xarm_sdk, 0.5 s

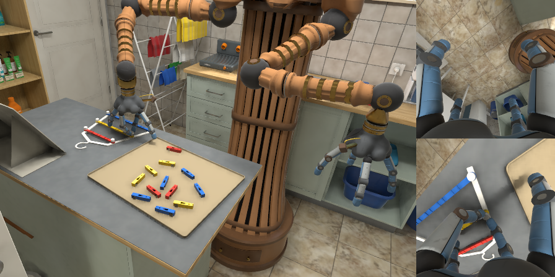R 432 -541 42, 0 0 -100, 100 -7 0, 11, tips 0 -15 179, 122 0 174, 0 16 179, -122 0 174. L 580 377 150, 0 0 -100, 0 -100 0, 195, tips 0 110 179, 110 0 179, 0 -110 179, -110 0 179. Base. Camera 1440 141 704, -83 -25 -50, -32 94 6
right.set_servo_cartesian([431.7, -541.1, 42.2, -180.0, 0.1, 86.0])
right.set_gripper_position(49)
right.move_thumb(0.0, -14.8, 178.6)
right.move_index(121.7, 0.1, 174.2)
right.move_middle(-0.3, 16.0, 179.0)
right.move_ring(-121.6, 0.1, 174.2)
left.set_servo_cartesian([579.7, 376.6, 149.8, -180.0, 0.1, 0.0])
left.set_gripper_position(850)
left.move_thumb(0.0, 109.8, 178.8)
left.move_index(109.8, 0.0, 178.8)
left.move_middle(0.0, -109.8, 178.8)
left.move_ring(-109.8, 0.0, 178.8)
base.move(0.0, 0.0, 0.0)

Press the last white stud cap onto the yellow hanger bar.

right.set_servo_cartesian([431.1, -540.4, 29.0, -179.9, 0.1, 86.0])
right.set_gripper_position(0)
right.move_thumb(0.0, -9.2, 175.8)
right.move_index(119.5, 0.1, 175.7)
right.move_middle(0.7, 7.0, 174.0)
right.move_ring(-119.5, 0.1, 175.6)
base.move(0.0, -0.1, 0.0)
